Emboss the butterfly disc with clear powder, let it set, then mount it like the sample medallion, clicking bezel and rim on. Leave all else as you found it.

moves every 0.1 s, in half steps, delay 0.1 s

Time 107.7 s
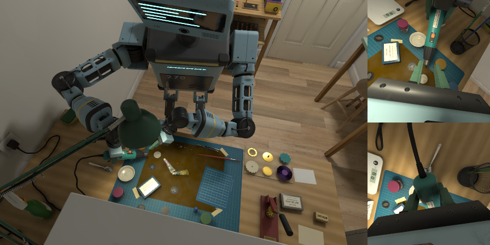C556 R428721347471595490467500594045e385665402 L463719361430567475466499594028e574707382

R509500503499498506500 L456486481488500529500
L472490487491500520500
L487494492495500510500
hold
hold
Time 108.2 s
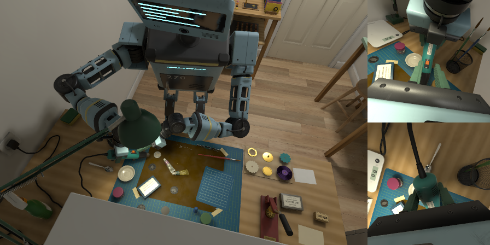C556 R430722348468594489466500594045e386665401 L454716358418550471466500594028e572711385

hold
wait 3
L496504498
L490508495
L481512493
L475516490503500501500
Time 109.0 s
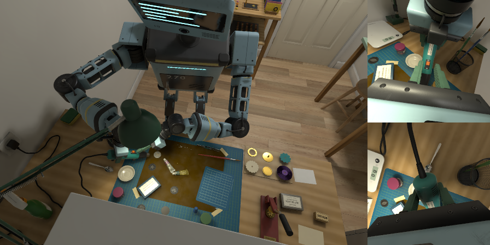C556 R430722348468594489466500594045e386665401 L452717357418550471466500594028e570711385

L475516490
L480512491
L487506494500498500500
L493504497
hold
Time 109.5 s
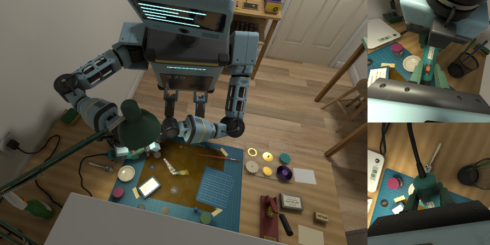C556 R430722348468594489466500594045e386665401 L447720355419550471466499594028e565711386

hold
L500498500500500500472
hold
hold
hold
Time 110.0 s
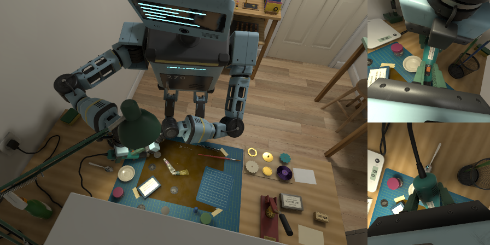C556 R430722348468594488466500594045e386665401 L447720355419550471466499594009e565711386

hold
R500500500500500500500 L503502501
hold
L507504503
L509506503
L509506503
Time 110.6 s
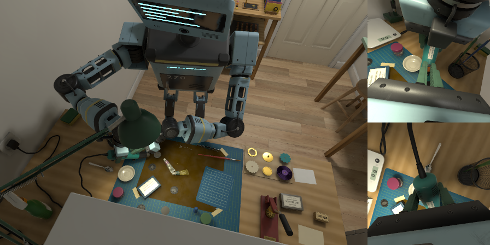C556 R430722348468594488466500594045e386665401 L448721355419550471466499594009e566712386

hold
R500498500
L503502501
hold
L503502501500500500500
